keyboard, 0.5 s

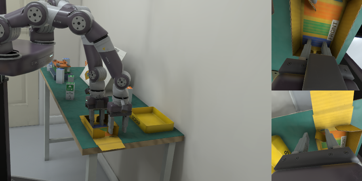R -24 538 1096, -1 100 -1, -91 -1 -42, 52. L -122 552 1174, 6 99 -12, -90 0 -43, 35. Base. Camera 1367, 3 31 95, 99 -10 0

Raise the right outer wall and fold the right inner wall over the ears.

R> d11 s62 e26 x15
